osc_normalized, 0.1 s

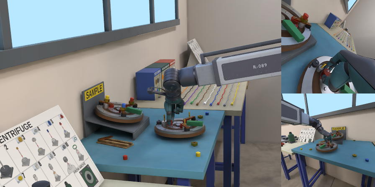R 605 -135 906, 7 -2 -100, 9 -100 2, 17, tips 15 30 121, 24 62 123, 6 62 123, -8 29 65, -17 31 57. Base. Camera 273 1433 1369, 27 -94 -21, -96 -27 -4

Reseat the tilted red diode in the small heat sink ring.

[0.000, 0.001, 0.002, 0.000, 0.000, 0.000, 0.61, -0.001, -0.010, -0.002, 0.000, 0.000, 0.000, 0.000, 0.007, 0.001, 0.000, 0.000, 0.000, 0.000, 0.000, 0.000, 0.000, 0.000, 0.000]
